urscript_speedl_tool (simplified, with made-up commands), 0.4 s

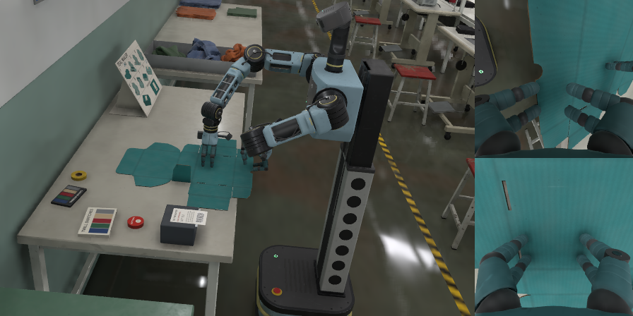R -37 1010 1806, 0 100 0, -5 0 -100, 75, tips 18 -46 131, 19 46 131, -19 46 131, -19 -46 131. L 129 1016 1774, -52 85 3, -85 -52 5, 32, tips 19 22 109, 19 -26 110, -19 -26 110, -19 23 109. Base. Camera 1807, 4 48 87, 100 -8 0

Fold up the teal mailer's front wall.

right: speedl(in_tool([0.001, 0.000, 0.000, 0.00, 0.00, 0.00]), a=5)
right: rq_move(79)
right: set_thumb([0.000, 0.000, 0.000])
right: set_index([0.000, 0.000, 0.000])
right: set_middle([0.000, 0.000, 0.000])
right: set_ring([0.000, 0.000, 0.000])
left: speedl(in_tool([-0.001, 0.028, -0.028, -0.12, 0.01, -0.01]), a=5)
left: rq_move(216)
left: set_thumb([0.000, 0.000, 0.000])
left: set_index([0.000, 0.006, -0.002])
left: set_middle([0.000, 0.006, -0.003])
left: set_ring([0.000, 0.000, 0.000])
set_base([0.000, 0.000, 0.000])
